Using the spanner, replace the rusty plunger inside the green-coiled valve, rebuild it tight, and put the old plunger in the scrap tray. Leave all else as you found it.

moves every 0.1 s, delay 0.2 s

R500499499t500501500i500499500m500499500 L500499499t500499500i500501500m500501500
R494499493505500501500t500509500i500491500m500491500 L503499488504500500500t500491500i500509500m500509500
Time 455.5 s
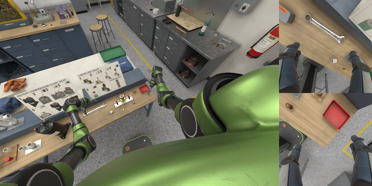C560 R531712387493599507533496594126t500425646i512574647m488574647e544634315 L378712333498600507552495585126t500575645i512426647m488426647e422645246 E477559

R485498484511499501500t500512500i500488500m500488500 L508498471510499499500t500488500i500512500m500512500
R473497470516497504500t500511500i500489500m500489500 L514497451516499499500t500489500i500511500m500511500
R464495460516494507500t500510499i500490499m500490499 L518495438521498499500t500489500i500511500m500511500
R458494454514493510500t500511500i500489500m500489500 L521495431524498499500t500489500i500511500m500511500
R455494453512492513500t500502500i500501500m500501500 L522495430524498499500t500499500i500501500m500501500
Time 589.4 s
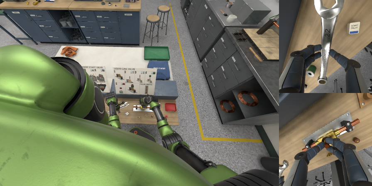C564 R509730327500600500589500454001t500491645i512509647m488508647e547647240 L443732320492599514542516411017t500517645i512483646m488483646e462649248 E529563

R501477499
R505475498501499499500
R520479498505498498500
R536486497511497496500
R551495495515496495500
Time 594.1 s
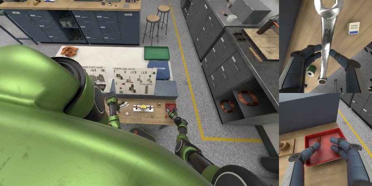C564 R588747326517558580598500478025t500479645i512520646m488521646e565649231 L443732320492599514542516411017t500517645i512483646m488484646e462649248 E529563

R493463502495502502500m500499500
R486462505490504505500
R480470507486507507500m500498500
R477480509483508508500
R475490510482509509500
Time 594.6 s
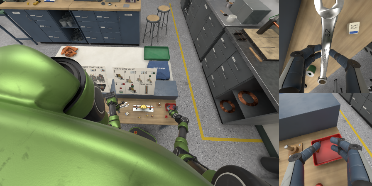C564 R585736327517564575597502476025t500479645i512520646m488521646e558651221 L443732320492599514542516411017t500517645i512483646m488484646e462649248 E529563

R475494511481509509500
R475497510481509509500
R475497510481509509500
R475497509481509509500
R475497510481509509500
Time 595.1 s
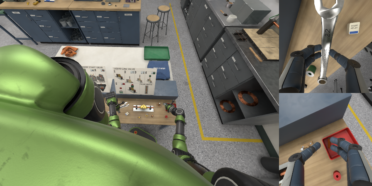C564 R575733331517583553593505463024t500479645i512520646m488520646e556651220 L443732320492599514542516411017t500517645i512483646m488484646e462649248 E529563

R475499510480509509500
R475499510480509509500
R475499510480509509500
R476499510481509509500
R478500509483508509500
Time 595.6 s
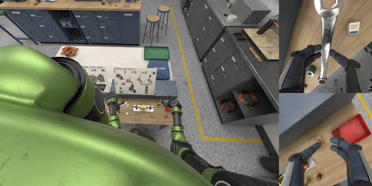C564 R565733335510596525586504450024t500479645i512520646m488520646e557649231 L443732320492599514542516411017t500517645i512483646m488484646e462649248 E529563

R481501507485507507500
R486502505489505505500
R490503503493503504500
R494503502496502503500
R497504500
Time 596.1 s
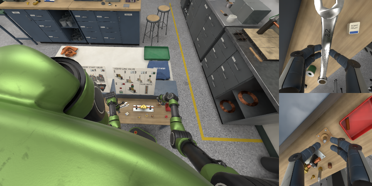C564 R556734338502600503580500440024t500479645i512520646m488520646e558645245 L443732320492599514542516411017t500517645i512483646m488484646e462649248 E529563

hold
hold
R500500499500500500500
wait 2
R500505499
R500511500
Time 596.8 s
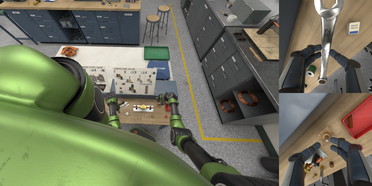C564 R555735338499600500580501439024t500479645i512520646m488520646e558644249 L443732320492599514542516411017t500517645i512483646m488484646e462649248 E529563

R500516499
R501518500
R500516499
R501512499500500499500
R500507498
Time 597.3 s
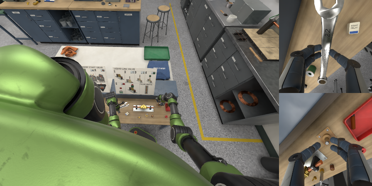C564 R555740338499600500580500439024t500479645i512520646m488520646e559642252 L443732320492599514542516411017t500517645i512483646m488484646e462649248 E529563

R500503498
hold
Rt500503500i500496500m500497500
Rt500504500m500496500
Ri500495500
